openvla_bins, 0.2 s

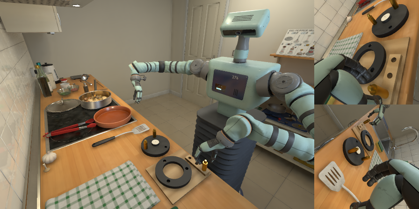R -129 -27 897, -27 92 30, 43 39 -81, 44, tips 12 11 104, 18 68 105, 4 67 105. L 195 226 597, 2 90 44, 100 -2 0, 35, tips 12 -16 104, 17 -63 105, 3 -63 105. Base. Camera 1437, -1 -90 -44

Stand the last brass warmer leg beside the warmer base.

128 128 128 128 128 128 138 128 128 128 128 128 128 128 128 128 128 136 132 128 128 128 110 128 128 128 128 128 128 128 128 128 128 128 128
